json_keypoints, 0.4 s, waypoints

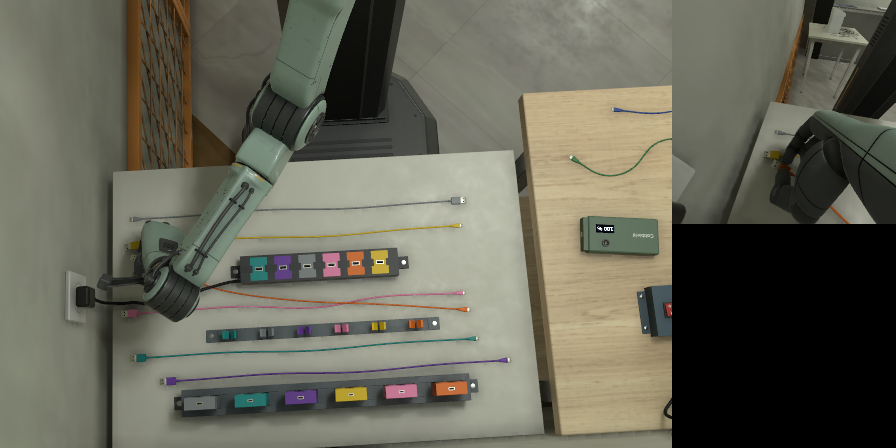R 412 -407 887, 13 -46 -88, -96 16 -23, 1, tips 23 42 128, 25 71 129, 8 54 76, -14 52 67. Base. Camera 641 -58 2269, -20 1 -98, 6 100 0
{"arm": {"points": [395.8, -352.4, 992.4, 421.9, -409.1, 889.4, 401.4, -405.8, 884.5], "thumb": [23.5, 41.6, 128.3], "index": [24.6, 70.5, 129.4], "middle": [7.8, 53.7, 76.0], "ring": [-13.9, 52.3, 67.0]}, "base": [0.0, 0.0, 0.000]}

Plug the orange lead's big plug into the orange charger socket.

{"arm": {"points": [358.7, -346.4, 1010.2, 412.9, -411.7, 924.7, 396.5, -408.0, 913.8], "thumb": [24.0, 48.2, 124.7], "index": [25.8, 64.5, 126.5], "middle": [7.8, 53.7, 75.9], "ring": [-13.9, 52.3, 66.9]}}
